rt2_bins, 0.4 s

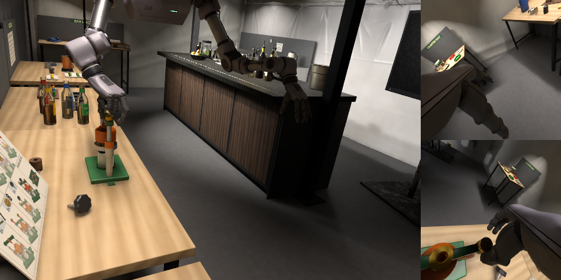R 554 -303 237, 0 -1 -100, 64 77 0, 49, tips 12 12 124, 23 76 125, 5 76 125, -11 40 66, -27 38 59. L 593 424 232, 0 0 -100, -100 0 0, 96, tips 15 12 123, 26 -105 124, 5 -106 125, -16 -106 122, -40 -102 103. Base. Camera 1542 -477 548, -82 45 -35, 45 89 11

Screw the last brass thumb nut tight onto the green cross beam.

0 122 122 127 128 128 148 139 130 131 128 128 128 128 128 128 128 128 128 128 128 128 128 128 128 128 128 128 128 0 128 128 128 128 128 128 128 128 128 128 128 128 128 128 128 128 128 128
